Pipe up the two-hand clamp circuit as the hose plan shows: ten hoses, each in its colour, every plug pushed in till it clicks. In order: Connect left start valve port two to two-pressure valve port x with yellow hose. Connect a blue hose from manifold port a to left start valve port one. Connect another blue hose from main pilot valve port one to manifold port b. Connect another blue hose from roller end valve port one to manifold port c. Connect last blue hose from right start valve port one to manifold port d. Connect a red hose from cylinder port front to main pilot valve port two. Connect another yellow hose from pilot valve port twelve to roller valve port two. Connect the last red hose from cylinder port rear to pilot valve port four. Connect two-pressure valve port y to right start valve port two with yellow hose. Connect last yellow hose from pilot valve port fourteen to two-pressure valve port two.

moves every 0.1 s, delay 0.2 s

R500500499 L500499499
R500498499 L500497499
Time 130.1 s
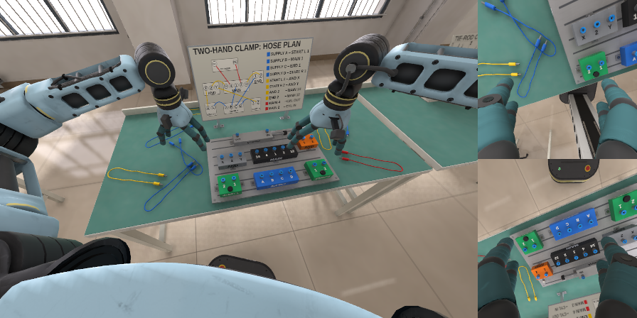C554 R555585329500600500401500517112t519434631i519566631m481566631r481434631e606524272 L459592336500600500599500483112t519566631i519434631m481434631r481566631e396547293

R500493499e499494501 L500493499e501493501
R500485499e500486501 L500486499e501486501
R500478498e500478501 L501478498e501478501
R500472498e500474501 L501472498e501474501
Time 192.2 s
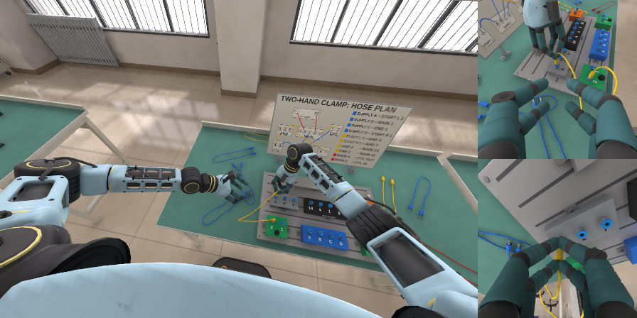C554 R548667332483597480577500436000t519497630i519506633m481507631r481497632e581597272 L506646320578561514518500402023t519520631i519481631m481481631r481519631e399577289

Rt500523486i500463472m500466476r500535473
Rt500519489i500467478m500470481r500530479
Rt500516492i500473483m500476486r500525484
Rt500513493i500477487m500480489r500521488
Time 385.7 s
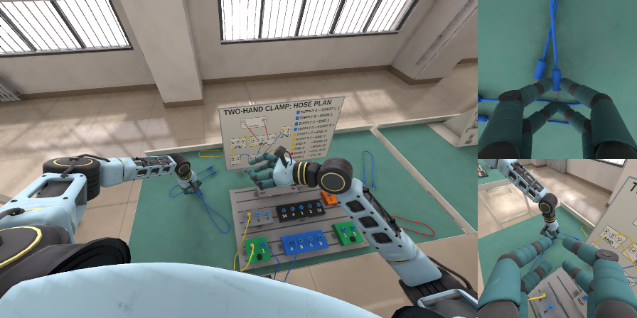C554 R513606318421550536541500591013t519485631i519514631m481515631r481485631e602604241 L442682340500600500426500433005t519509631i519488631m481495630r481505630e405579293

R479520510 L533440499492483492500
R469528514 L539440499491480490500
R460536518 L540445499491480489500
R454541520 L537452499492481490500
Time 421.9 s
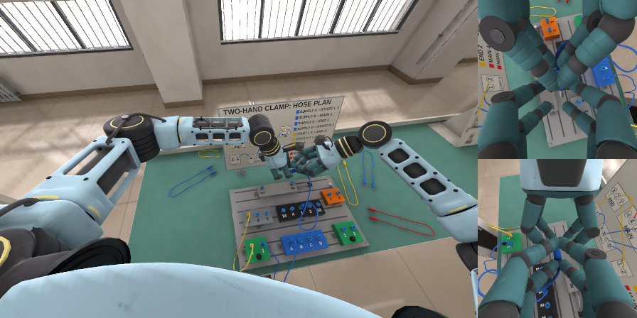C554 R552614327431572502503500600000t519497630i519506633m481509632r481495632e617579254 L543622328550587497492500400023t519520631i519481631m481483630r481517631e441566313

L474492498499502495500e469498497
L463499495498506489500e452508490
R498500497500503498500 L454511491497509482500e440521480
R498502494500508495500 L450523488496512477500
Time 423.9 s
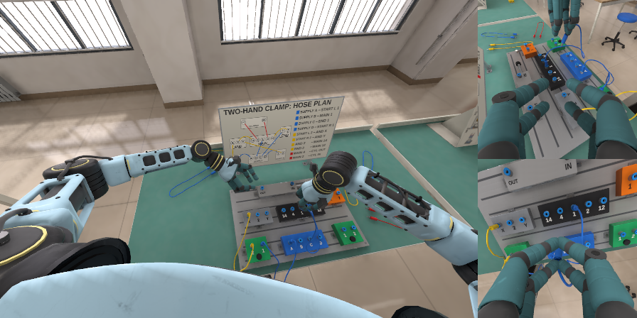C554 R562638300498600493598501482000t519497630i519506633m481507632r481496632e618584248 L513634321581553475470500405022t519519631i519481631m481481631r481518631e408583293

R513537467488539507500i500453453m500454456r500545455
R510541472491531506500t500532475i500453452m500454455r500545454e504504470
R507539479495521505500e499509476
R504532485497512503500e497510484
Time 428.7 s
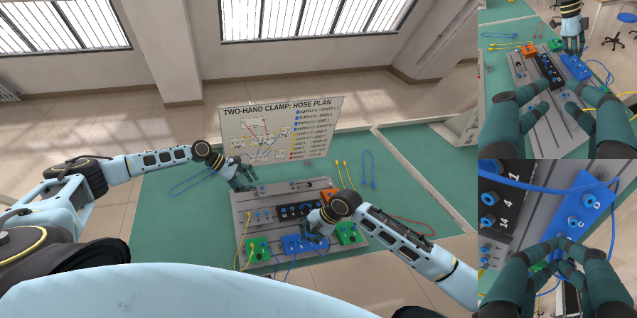C554 R567666285479596482564500423000t519497630i519506633m481507632r481496632e617590233 L513634321581553475470500405022t519519631i519481631m481481631r481518631e408583293

R501504497
R501502497
Rt500531477i500454455m500455458r500544457
Rt500528480i500456461m500458464r500541463 L500500499
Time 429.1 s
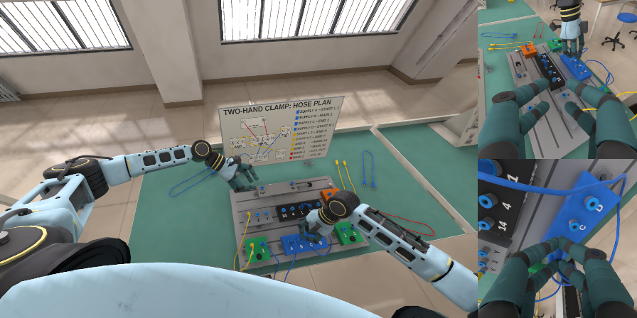C554 R568667285479596483564500423000t519497630i519506633m481507632r481496632e617590232 L513634321581553475470500405022t519519631i519481631m481481631r481518631e408583293

Rt500525484i500460468m500462471r500538470
Rt500522487i500464474m500466476r500533475
Rt500518490i500469480m500471482r500529481
Rt500515493i500474485m500476487r500524486
Rt500511495i500480490m500482491r500518491
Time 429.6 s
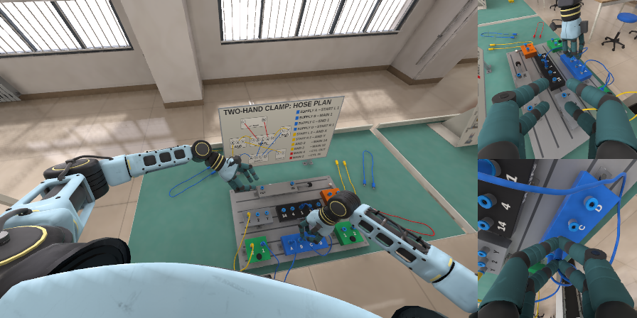C554 R568667285479596483564500423000t519496631i519506633m481508632r481495632e617590232 L513634321581553475470500405022t519519631i519481631m481481631r481518631e408583294

Ri500479489m500481490r500518490
Rt500513494i500478488m500480489r500520489
Rt500514493i500477487m500478488r500521488
Ri500475486m500477488r500522487
Rt500515492i500474485m500476487r500523486
Rt500516491i500473483m500475485r500525485
Ri500472483m500474485r500526484
Rt500517490i500471481m500473483r500527483
Rt500518490i500470481m500472483r500528482
Ri500469480m500471482r500529481
Rt500519489i500468479m500470481r500530480
Ri500467478m500469480r500531479
R501501497t500520488i500466477m500468479r500532478
R502502496t500518490i500469480m500471482r500528481
R503503495t500514493i500475485m500476487r500523487
R502504495t500510495i500481490m500482491r500517491
R502506496t500506498i500487494m500488495r500511495
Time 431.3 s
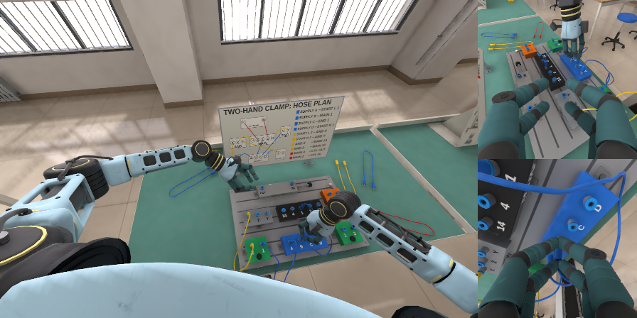C554 R568667284479596483564500423000t519497631i519506633m481508632r481496632e618590232 L513634321581553475470500405022t519519631i519481631m481481631r481518631e408583294

R501508498
R500509499t500507497m500488495
R500510499i500486493
R501511498t500508496i500485493m500487494r500514494
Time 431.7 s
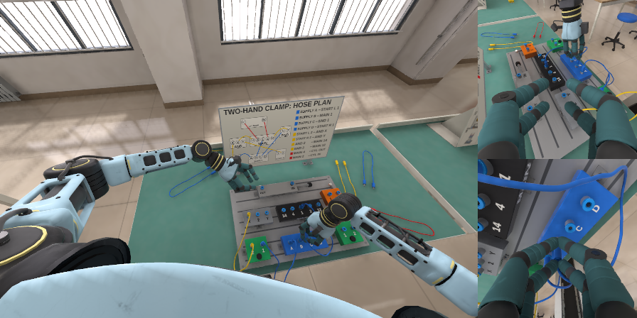C554 R569669284479596483564500423000t519495632i519507633m481508632r481495632e617590232 L513634321581553475470500405022t519519631i519481631m481481631r481518631e408583294

R502512498t500509496i500483492m500486493r500515493
Rt500510495i500482491m500484493r500516492
Rt500511495i500481490m500483492r500517492
Rt500511494i500480489m500482491r500518491
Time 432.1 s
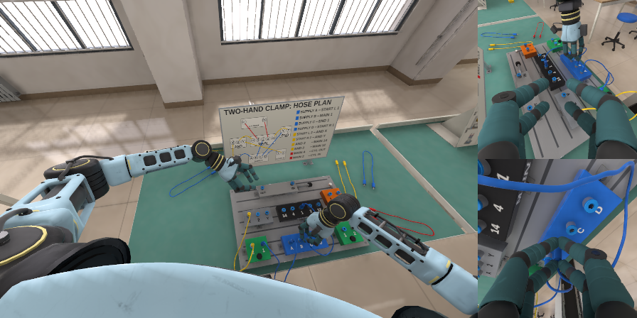C554 R569670285478596483564501423000t519496631i519507633m481508632r481495632e617591232 L513634321581553475470500405022t519519631i519481631m481481631r481518631e408583294

Rt500512494i500478488m500480490r500519490
Rt500513493i500477487m500479489r500521489
Rt500513493i500476486m500478489
Rt500514493i500475486m500477488r500523488
Rt500515492i500474484m500476487r500524486
Rt500516492i500473484m500475487r500525486
Rt500516491i500471482m500474485r500526484
Rt500517490i500470481m500473484r500527483
Rt500518490i500469480m500471483r500528483
Rt500518489i500468479m500471482r500529481
Rt500519489i500467478m500470481r500530481
Rt500520488i500466477m500469480r500531479
Ri500465476m500468479r500532478
Rt500521487i500464474m500467478r500533477
Rm500466477r500534476
Rt500522486i500463472m500465476r500535475
Rt500523485i500462471m500464475r500536474
Ri500461470m500463474r500536473
Rt500524485i500460469m500462473r500537472
Rt500524484i500459468m500462472r500538471
Rt500525483i500459466m500461470r500539469
Rt500526482i500458465m500460469r500540468
Ri500457464m500460468r500540467
Rt500527482i500456463m500459467r500541466
Rt500527480i500456461m500458465r500542464
Rt500528480i500455460m500458464r500542463
Rt500528479i500455459m500457463r500543462
Rt500529479i500454457m500456462r500544460
Rt500529478i500453456m500456461r500544459
Ri500453455m500455460r500545458
Rt500530477i500452453m500455458r500545457
Rt500530476i500452452m500454457r500546455
Rt500531476i500452451
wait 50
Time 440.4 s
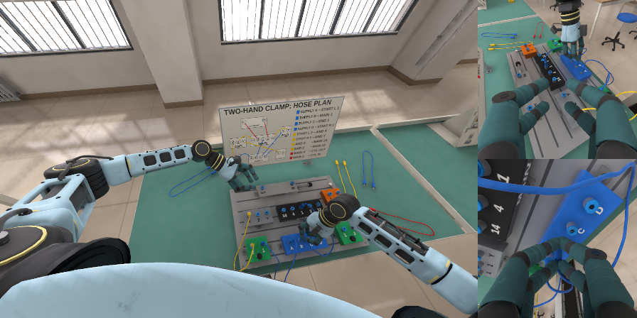C554 R569670285478596483564501423000t519498630i519506633m481507631r481495631e617591232 L513634321581553475470500405022t519519631i519481631m481481631r481518631e408583294

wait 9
R501505497
R501502497
R501499497
R501497498t500530477i500452452r500545456
Rt500521485i500461467m500463471r500537470
Rt500503496i500485489m500486491r500513491
Rt500489501i500506497m500506499r500492499
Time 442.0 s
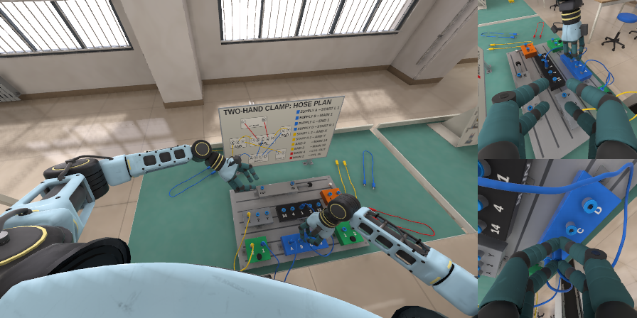C554 R569669284479596483564500423000t519498630i519506633m481507631r481495631e617590231 L513634321581553475470500405022t519519631i519481631m481481631r481518631e408583293

Rt500488502i500509499m500508500r500489500
Rt500490502m500509500r500489500
Rm500508501r500492500
Rm500503500r500498500
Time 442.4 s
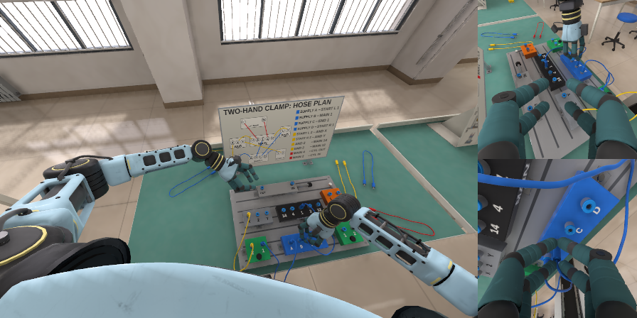C554 R569669284479596483564500423007t519488631i519511631m481512631r481488631e617590231 L513634321581553475470500405022t519519631i519481631m481481631r481518631e408583293

R500498499i500501500m500499500 L499500499501501500500t500496500i500505500m500504500r500496500
R502491501m500498500 L494500500501505503500
R504482503t500494500i500507500m500505500r500495500 L486501502503510506500t500496500
R506470505t500482500i500518500m500518500r500483500 L476502504506519511500t500496500i500505500m500504500r500496500
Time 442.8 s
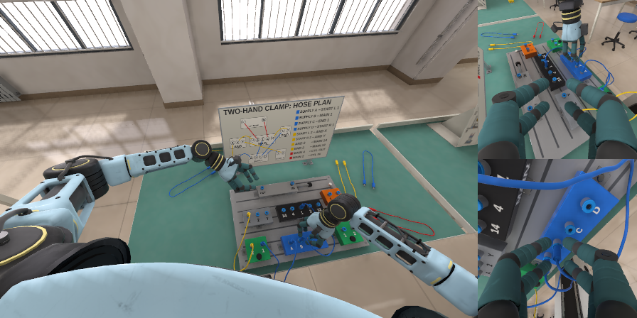C554 R569669284479596483564500423014t519485631i519515631m481516631r481484631e617590231 L513634321581553474469500405018t519517631i519483631m481482631r481517631e408582294

R507463505t500482500i500518500m500521500r500482500 L466504505509527516500t500496500i500505500r500496500
R506463504m500516500 L457505506513534519500t500496500m500504500r500496500e513479520
R504468502m500506500e503495497 L450506506516538520500t500496500m500504500r500496500
R502471501e498503495 L445508506519541519500t500499500i500501500m500501500r500499500
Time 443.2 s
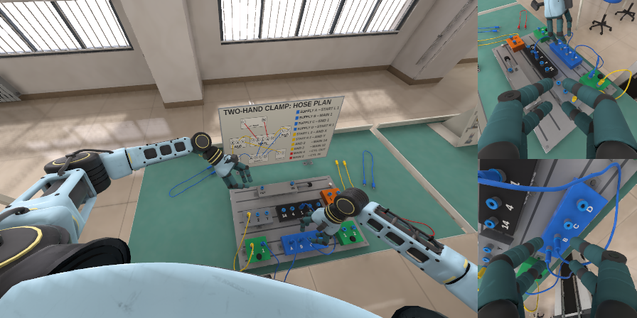C554 R571657286480596483564500423048t519467631i519531632m481533631r481468631e621585231 L501635322560569459442502418007t519512631i519489631m481487631r481512631e410578298

R502473501r500499500e495508495 L441510506521543517500t500496498i500508497m500506497r500493497
R502474502e496507498 L436514507522544514500t500499500i500501500m500502500r500499500
R504475505e497505502 L432519508521545510500t500495498i500508496m500507497r500492497
R508476511 L429525509518545506500t500490496i500514493m500514494r500486493
